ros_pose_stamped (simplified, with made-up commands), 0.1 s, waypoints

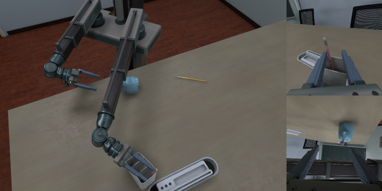R 562 172 135, -36 85 -38, -92 -39 0, 80. L 889 633 171, 13 97 -23, 99 -13 0, 38. Camera 1070 695 958, -53 -24 -81, -42 91 0
right_pose: {position: {x: 0.5617, y: 0.1721, z: 0.1351}, orientation: {x: -0.692, y: 0.460, z: 0.465, w: 0.306}}
right_gripper: {position: 0.0800}
left_pose: {position: {x: 0.8895, y: 0.6331, z: 0.1714}, orientation: {x: -0.589, y: -0.516, z: -0.469, w: 0.409}}
left_gripper: {position: 0.0385}

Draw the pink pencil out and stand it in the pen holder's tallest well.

right_pose: {position: {x: 0.5617, y: 0.1716, z: 0.1352}, orientation: {x: -0.694, y: 0.457, z: 0.466, w: 0.305}}
left_pose: {position: {x: 0.8871, y: 0.6196, z: 0.1721}, orientation: {x: -0.589, y: -0.516, z: -0.469, w: 0.408}}
